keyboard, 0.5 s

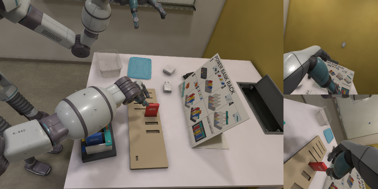R 86 693 593, 57 82 6, -11 0 99, 25, tips 21 35 153, 33 81 155, 9 81 154. L 74 383 810, 52 53 -67, -85 22 -48, 119, tips 21 14 152, 30 -130 154, 6 -130 154. Base. Camera 876, 7 74 67, 100 -10 0

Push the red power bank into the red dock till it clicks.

R> d36 f32 w20 e1 l5 x1
